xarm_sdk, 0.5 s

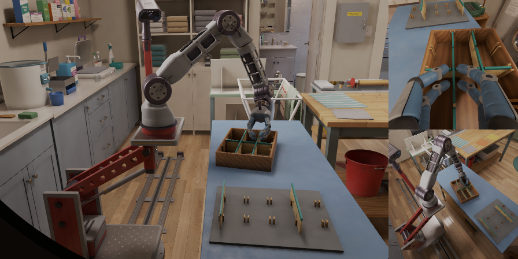R 708 -46 80, -17 -75 -64, -97 23 -1, 15, tips 18 -16 146, 18 16 147, -18 16 146, -18 -15 146. Base. Camera 537 -1489 620, -8 94 -33, 100 7 -2
arm.set_servo_cartesian([708.1, -46.4, 80.2, -179.3, -50.4, -103.7])
arm.set_gripper_position(102)
arm.move_thumb(18.4, -15.7, 146.3)
arm.move_index(18.4, 15.5, 146.7)
arm.move_middle(-18.4, 16.1, 146.1)
arm.move_ring(-18.4, -14.9, 146.4)
base.move(0.0, 0.0, 0.0)

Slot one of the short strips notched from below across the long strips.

arm.set_servo_cartesian([717.9, -116.8, 116.4, -165.2, -41.8, -106.5])
arm.set_gripper_position(137)
arm.move_thumb(18.4, -18.5, 146.2)
arm.move_index(18.4, 18.5, 146.6)
arm.move_middle(-18.4, 19.2, 146.0)
arm.move_ring(-18.4, -18.7, 146.3)
base.move(0.0, 0.2, 0.0)
